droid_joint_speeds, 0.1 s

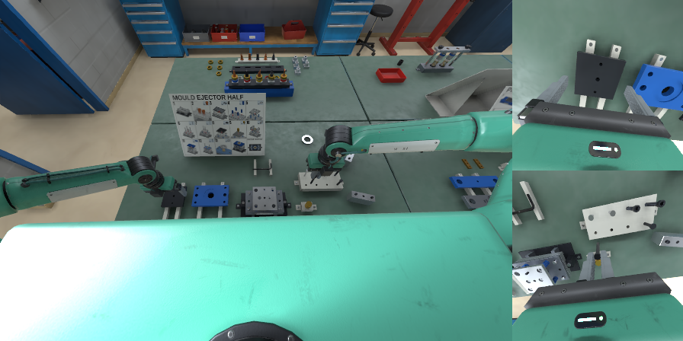R joints 87 55 -117 126 -110 67 -104, 419 -244 158, 0 0 -100, -1 -100 0, 12. L joints 57 70 -98 118 60 -62 56, 396 358 61, 0 -1 -100, 0 -100 1, 110. Torso joints 828. Base. Head -2 61. Camera 120 -2 750, 48 -1 -88, -3 -100 0

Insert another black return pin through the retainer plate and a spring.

[0.06, -0.70, 0.14, 0.13, 0.11, 0.18, 0.77, 1.00, 0.00, 0.00, 0.00, 0.00, 0.00, 0.01, 0.00, 0.00, 0.003, 0.000, 0.000, 0.00, 0.00, 0.00]
